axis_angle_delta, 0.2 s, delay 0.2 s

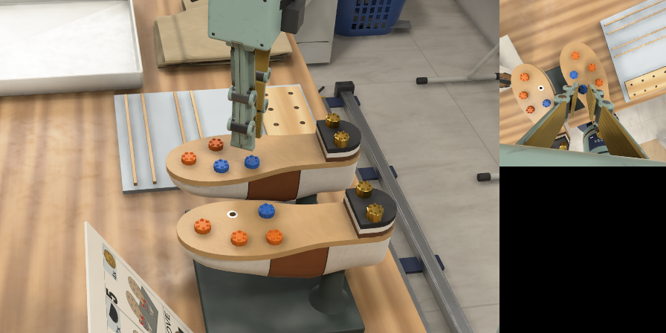R 622 -83 1087, 0 -2 -100, -50 -86 2, 20. Base. Camera 818 810 1737, -17 -77 -62, -98 18 5

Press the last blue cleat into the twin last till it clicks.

position: 3.1 8.9 -1.0; rotation: 0.97 -0.24 0.05 1.5; gripper: 0.9
base: 0.0 0.0 0.0
